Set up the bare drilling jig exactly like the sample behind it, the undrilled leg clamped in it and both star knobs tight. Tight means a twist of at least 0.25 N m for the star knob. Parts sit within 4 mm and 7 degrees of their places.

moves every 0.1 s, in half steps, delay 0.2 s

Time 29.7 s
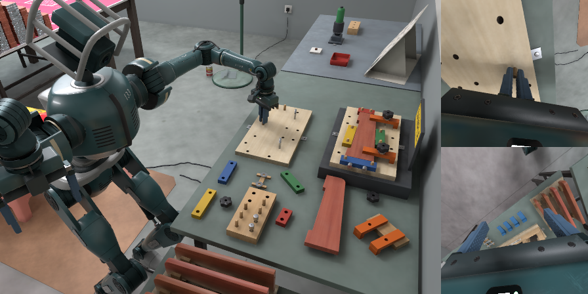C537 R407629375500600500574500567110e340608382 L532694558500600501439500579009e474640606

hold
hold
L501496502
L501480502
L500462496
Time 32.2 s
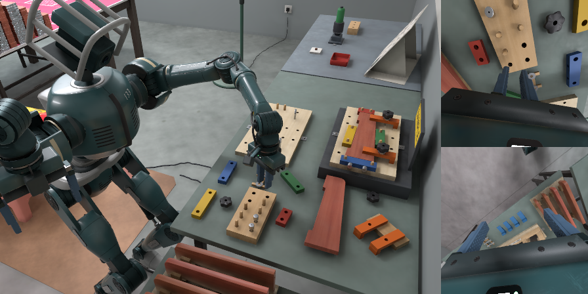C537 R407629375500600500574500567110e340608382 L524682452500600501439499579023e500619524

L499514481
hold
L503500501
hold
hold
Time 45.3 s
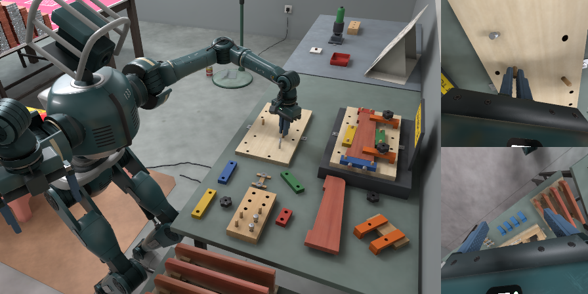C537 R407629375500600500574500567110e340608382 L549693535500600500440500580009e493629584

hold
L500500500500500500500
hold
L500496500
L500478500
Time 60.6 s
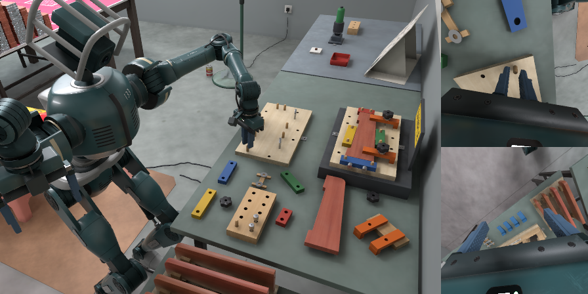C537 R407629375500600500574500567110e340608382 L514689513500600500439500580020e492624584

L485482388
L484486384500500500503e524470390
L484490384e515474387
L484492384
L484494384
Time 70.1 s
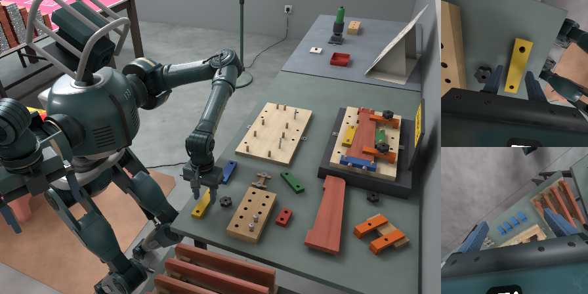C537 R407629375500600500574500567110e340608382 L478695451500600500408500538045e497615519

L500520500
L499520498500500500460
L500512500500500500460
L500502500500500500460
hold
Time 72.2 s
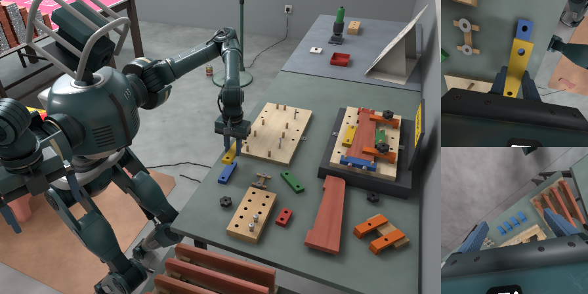C537 R407629375500600500574500567110e340608382 L502685499500600499408501540029e496616573

L559494615
L557496609
L554500602
L546506587
L538510571
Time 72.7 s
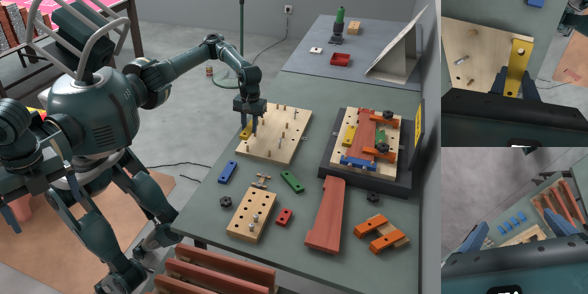C537 R407629375500600500574500567110e340608382 L518683530500600499409500541029e483630597

L529514553502502499500
L520518535
L509512518
L502504506
hold
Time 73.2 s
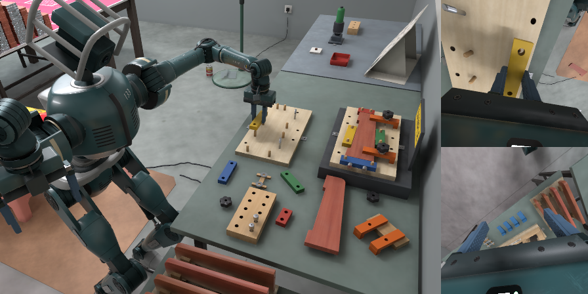C537 R407629375500600500574500567110e340608382 L527686547500600499409500542029e477637603

hold
L502508499502500499500
L502516499
L500518500
L500518500
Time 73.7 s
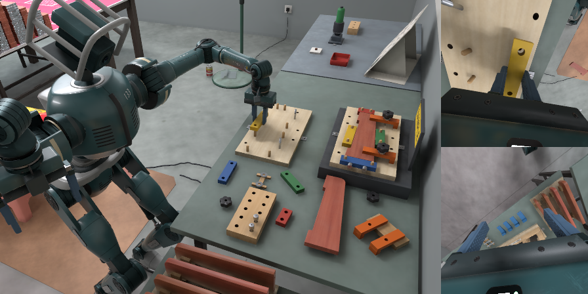C537 R407629375500600500574500567110e340608382 L527688548500600501409500542029e477637604

L500524500
L498528501
L498524501
L500518500
L500510500
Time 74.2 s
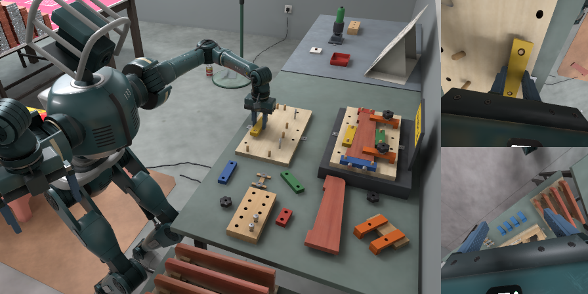C537 R407629375500600500574500567110e340608382 L527694548500600501409500542029e477638604

hold
L500500500
hold
hold
L500500500502500499512
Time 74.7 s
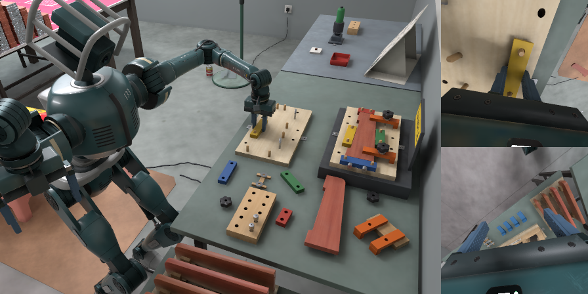C537 R407629375500600500574500567110e340608382 L527696548501600501409500542029e477638604

hold
hold
hold
L500496500
L500480500
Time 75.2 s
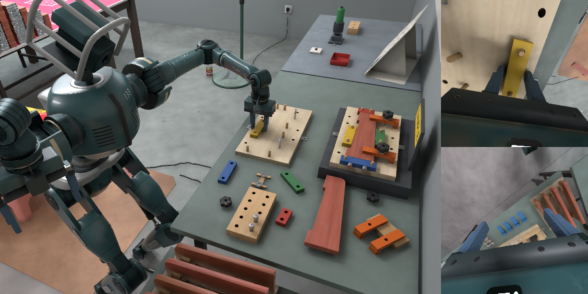C537 R407629375500600500574500567110e340608382 L527696548501600501409500542041e477638603

L499462498
L494454489
L488456475500498500500
L472468444501496502500
L456480414499496503504
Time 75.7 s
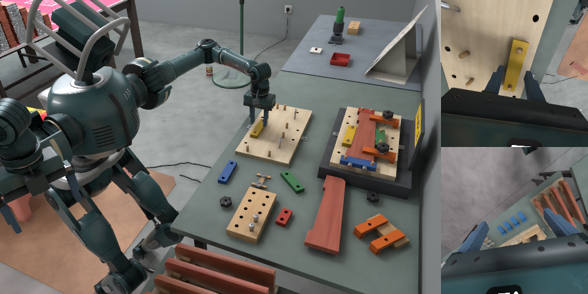C537 R407629375500600500574500567110e340608382 L526688546501600501409500542041e477637603

L447492396
L445500388500496500500e546456442
L444508387500496500500
L445510388498496501500
L444516393498496501500
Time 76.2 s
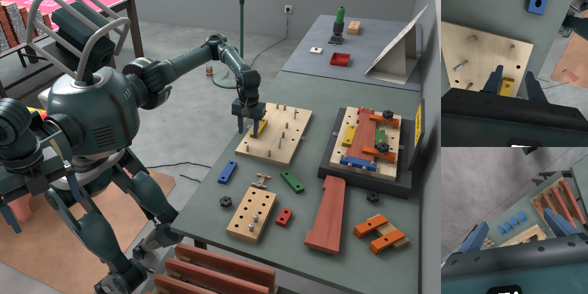C537 R407629375500600500574500567110e340608382 L514685521500600502408500538045e487629592

L448518398498496501500e540472408
L456522412498496501500e530478416
L465524430
L477528451
L488526468
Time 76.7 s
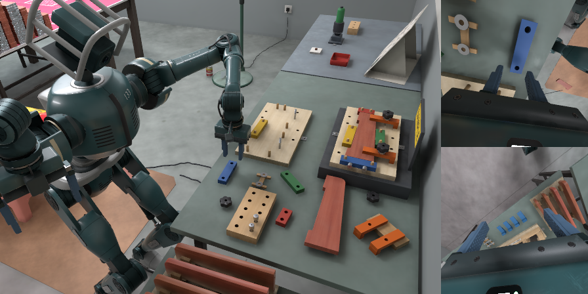C537 R407629375500600500574500567110e340608382 L500689494500600502406500535045e499620569

L494518485498498501500
hold
L500500500
hold
L498500501
L494510502497502499500
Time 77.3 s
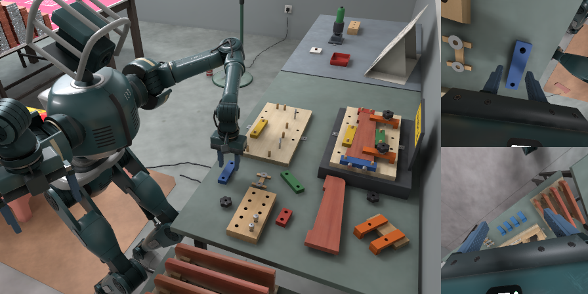C537 R407629375500600500574500567110e340608382 L497694488500600501406499534045e501621560

L493518503497504499500
L494520502
L498518501
L498520501
L498520501500500500460
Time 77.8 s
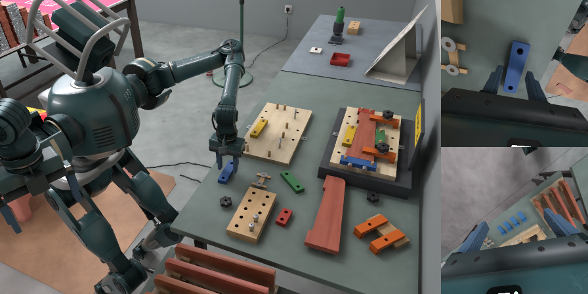C537 R407629375500600500574500567110e340608382 L496697488500600499407500536045e501623561

L500512500500500500460
L500504500500500500460
L500500500500500500465
hold
hold
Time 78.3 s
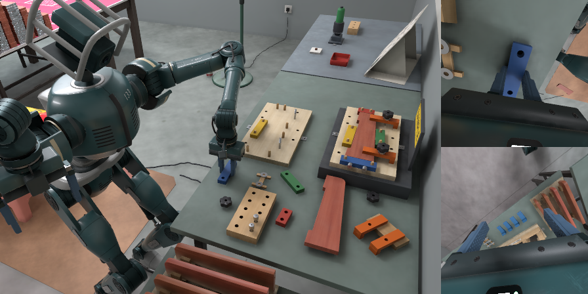C537 R407629375500600500574500567110e340608382 L496701488500600500407500536030e502624560

L503498501500502500500
L506480504500510500500
L514462510500522500500
L530454523500548500500e489486532
L546454536500574500500e485490544
L557458543500590500500e485498544
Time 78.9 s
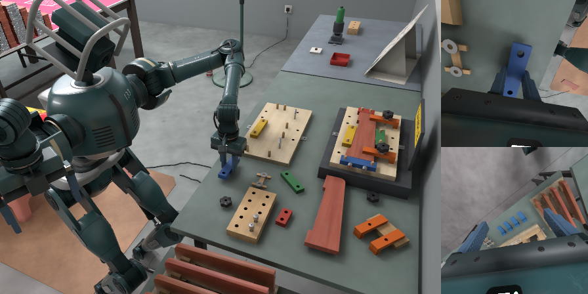C537 R407629375500600500574500567110e340608382 L498695490500600500412500548029e501623562

L559466544500596500500
L560474546500598500500
L558478546502598499500
L555486543502594499500
L551496538500586500500e492504518
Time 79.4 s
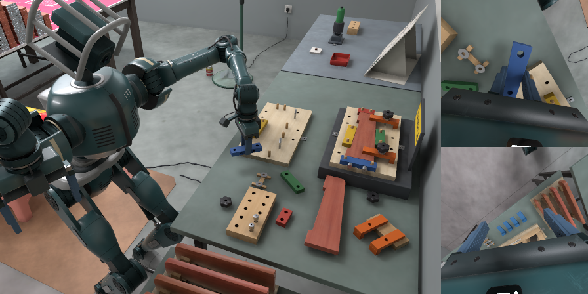C537 R407629375500600500574500567110e340608382 L514685502499600499480501598029e497624574

L537510529500562500500e494504513
L522518517499538498500
L511516506501518497500
L504506500502506499500
hold
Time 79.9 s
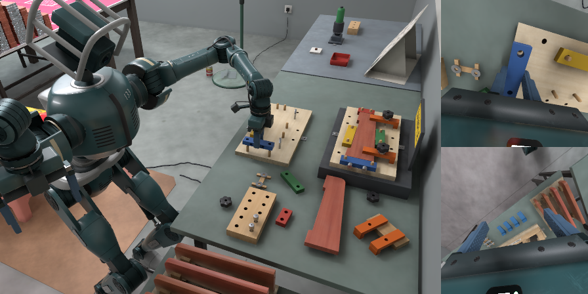C537 R407629375500600500574500567110e340608382 L524687510500600499538501592029e495626579

hold
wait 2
L498504501
L496510501497500499500
L498516501
L500518500
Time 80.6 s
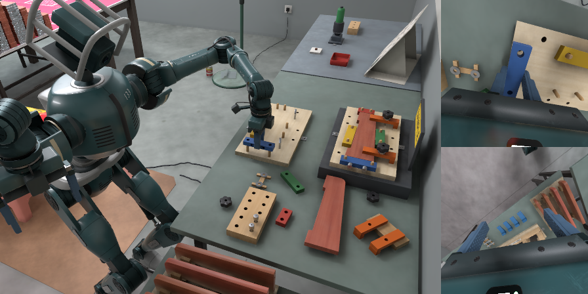C537 R407629375500600500574500567110e340608382 L524687510500600500539500592029e495626579

L500524500
L500528500
L500524500
L499518498
L499510498
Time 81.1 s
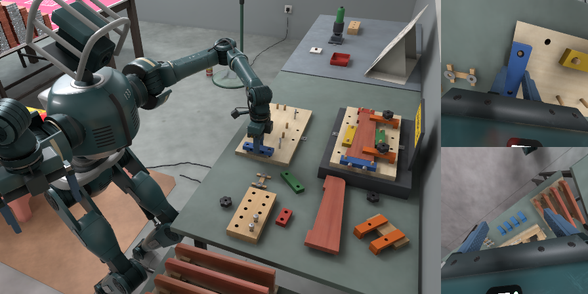C537 R407629375500600500574500567110e340608382 L524693510500600499539501592029e496629579

L500504500
hold
hold
L500500500500498500512
hold
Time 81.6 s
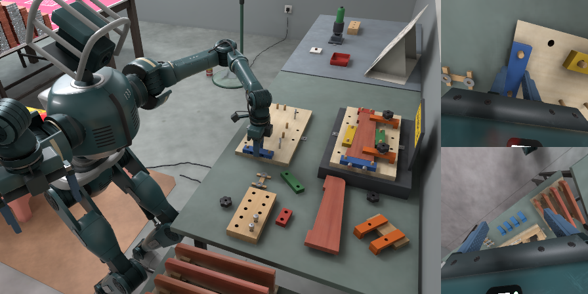C537 R407629375500600500574500567110e340608382 L524696510500600499539501592029e496629579

hold
hold
L500490500
L500472500
L499454503
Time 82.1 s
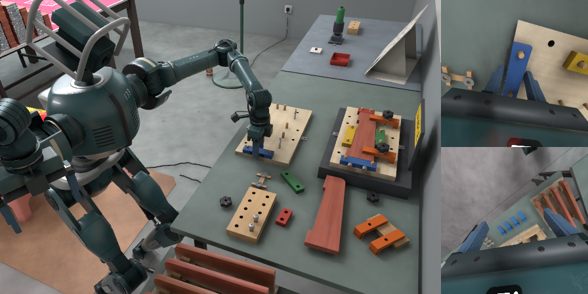C537 R407629375500600500574500567110e340608382 L524696510500600499538501592041e496629579

L498440505
L491426516
L483410534e477476530
L474406550
L468410562503500501500
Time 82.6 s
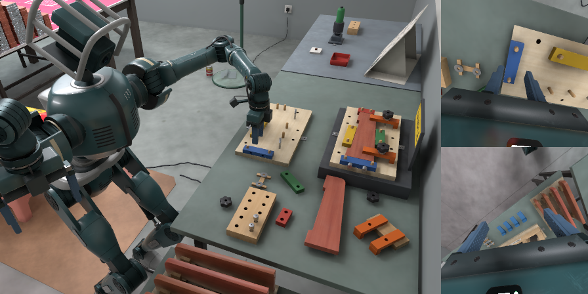C537 R407629375500600500574500567110e340608382 L522680513500600499538501592041e494626582

L465418567
L465424567
L470438556
L479456540
L488474524
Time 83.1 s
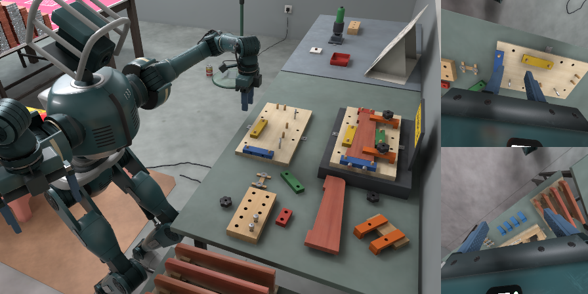C537 R407629375500600500574500567110e340608382 L513656530500600499539501592041e485625594

L495490510
hold
hold
B500500501
B502503507
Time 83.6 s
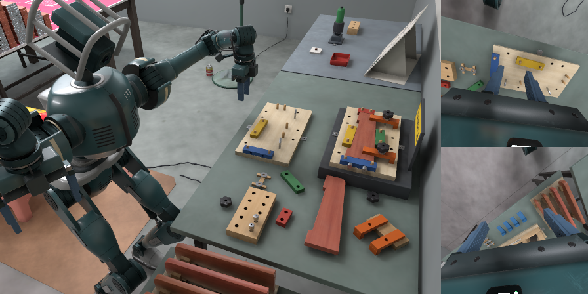C537 R407629375500600500574500567110e340608382 L511652534500600500539500592041e483627597

B505507518
B510513532
B514518544
B517522555
B518525563
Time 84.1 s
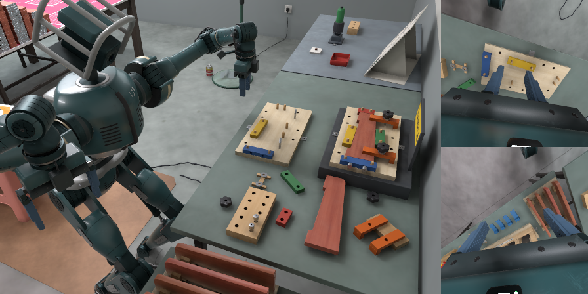C537 R420629379500600500569500572110e350608381 L513652545500600500532500595041e481626603

B520528569
B521530573
B522531574
B522530573
B520528569
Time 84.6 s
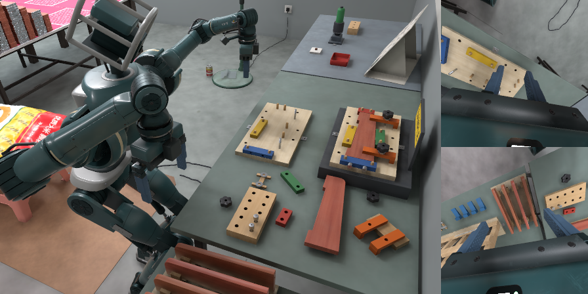C537 R468629400500600500549500587110e397608383 L515652584500600500507500600041e470626631

B518525563
B516522554
B513518545
B510513533
B506507520
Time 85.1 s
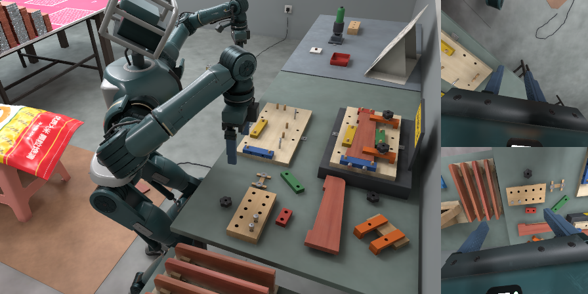C537 R506629430500600500527500596110e444608397 L508652620500600500483500598041e451627655

hold
hold
hold
hold
R501502502500502500460
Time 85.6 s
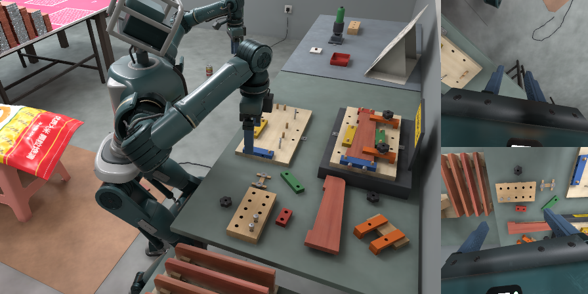C537 R513629436500600500522500598110e455608403 L505652626500600500478500597041e445626661

R512516511500508500460
R525534523500516500460e522506504
R541554540500526500460
R555570552500534500460
R561580559502540501467
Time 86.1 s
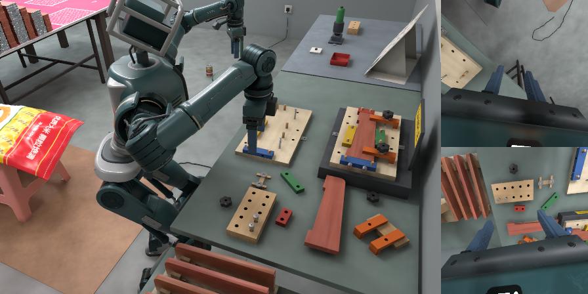C537 R517634440500600500530500595082e457608403 L505652626500600500478500597041e445626661

R562586562502542501500
R563588560501542498500
R563590560501540498500e567506536
R563590560502540499500
R561592559502540499500
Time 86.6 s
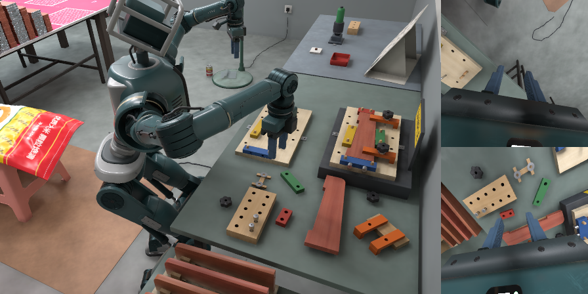C537 R533657456499600499563501577045e471606411 L505652626500600500478500597041e446626661

R556590556501538498500
R551588549501534498500
R543578540502526499500
R532566529502520499500
R520552518501514498500e527532515
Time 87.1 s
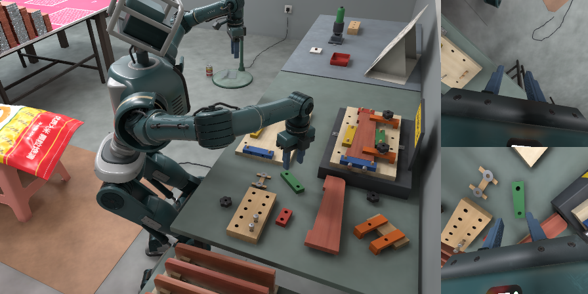C537 R548682471499600500586501551045e490610423 L505652626500600500478500597041e446626661

R512540509
R505524503500502500500
hold
hold
hold
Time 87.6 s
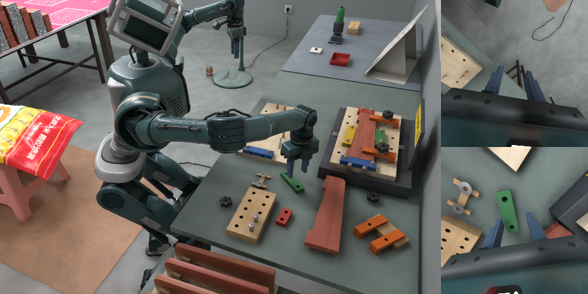C537 R552693475499600500590501544045e497617428 L505652626500600500478500597041e445626661

hold
R492512498501502498500
R486522496501504498500
R487524495500504500500
R489518495500504500500
R492518498
R498518499
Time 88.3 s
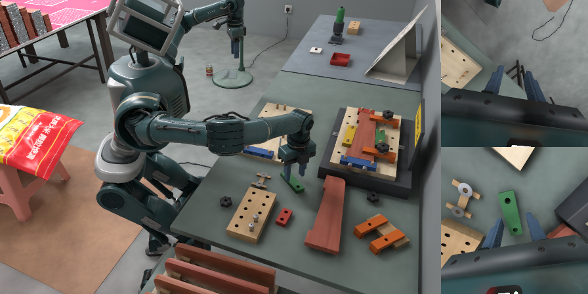C537 R550696474500600500591500542045e496618426 L505652626500600500478500597041e445626661

R500520500
R500520500500500500460
R500512500500500500460
R502502501500500500460
R502500501500500500466
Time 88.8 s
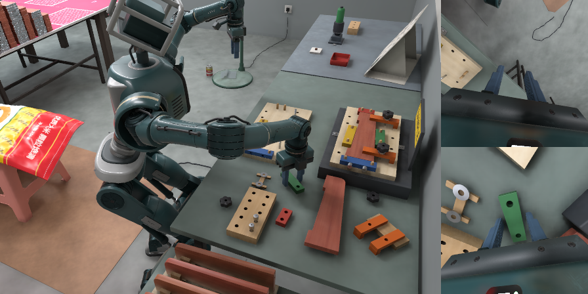C537 R549702474500600500591500541043e497620426 L505652626500600500478500597041e445626661

R500500500
hold
R500496500
R499478502
R499458510500502500500
R499438535500512500500
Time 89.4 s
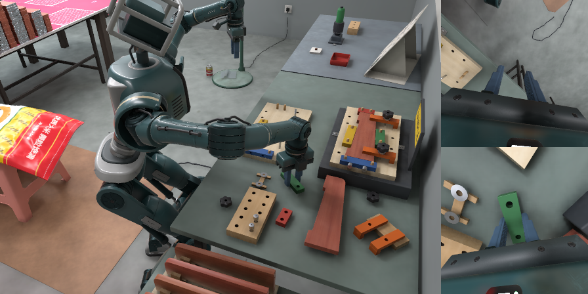C537 R549702474500600500591500541029e497620426 L505652626500600500478500597041e445626661

R500428562500520500500e512458540
R499436589500526500500
R499454605499532502500
R499468614499536502500
R500478618502538501500
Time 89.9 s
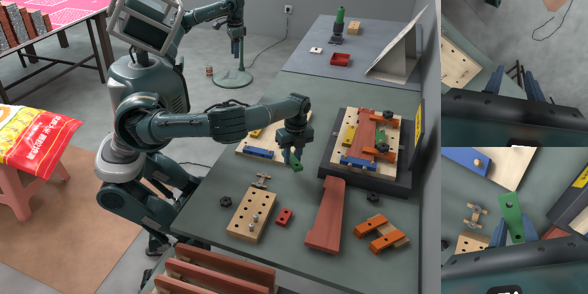C537 R549686486501600500596499528029e499612434 L505652626500600500478500597041e446626661

R500486620502538501500e524484597
R500494618500538500500
R501502614501536498500
R502510604502534499500
R500516587502528501500
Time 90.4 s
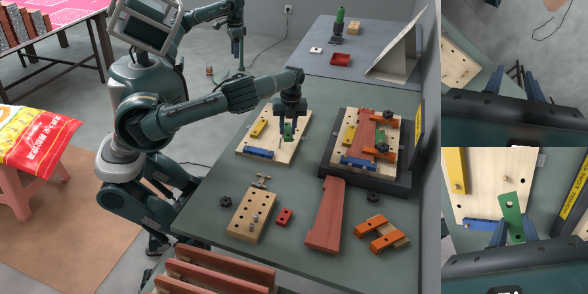C537 R549680519500600499600500492029e506608460 L505652626500600500478500597041e446626661

R501524568502520501500
R500530546501514498500
R500530525501508498500
R501518511
hold
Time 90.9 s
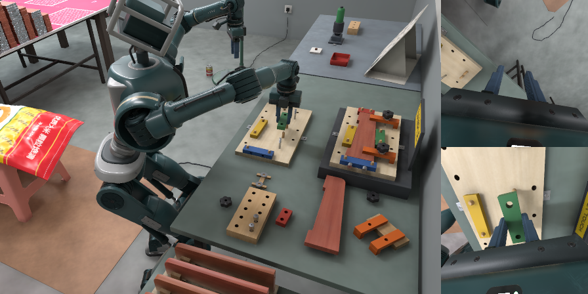C537 R549686540500600499595500469029e509613480 L505652626500600500478500597041e446626661

R500500500500500500500
hold
R501500498
R507504498
R511508497499502502500
R511508497
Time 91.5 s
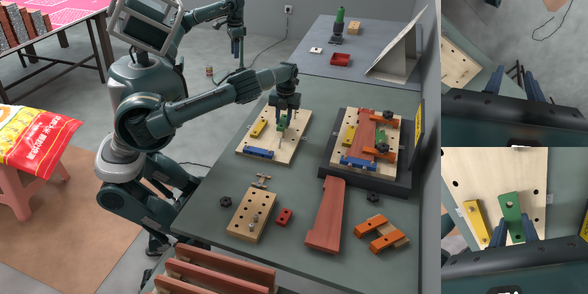C537 R550688542501600500595499468029e509614481 L505652626500600500478500597041e446626661

R509508498498502501500
R506510500
R502516501
R501524498
R501528498
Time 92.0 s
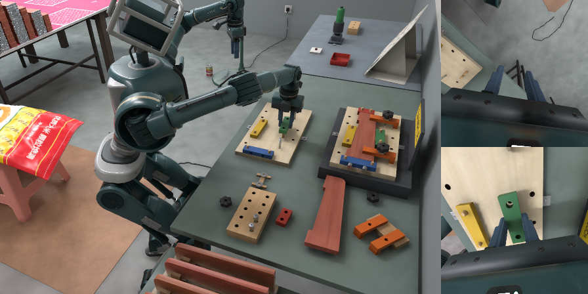C537 R552691541499600499594500466029e510617483 L505652626500600500478500597041e446626661

R502526499
R500518500
R499510502
hold
R500500500
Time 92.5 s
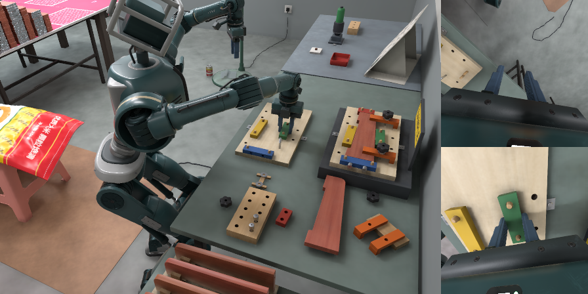C537 R552697541499600499594500466029e511620483 L505652626500600500478500597041e446626661

hold
hold
hold
R500500500500500500512
hold
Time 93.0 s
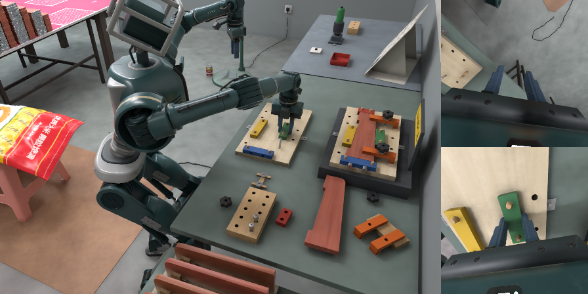C537 R552697541499600499594500466029e511621483 L505652626500600500478500597041e446626661

hold
hold
hold
hold
hold
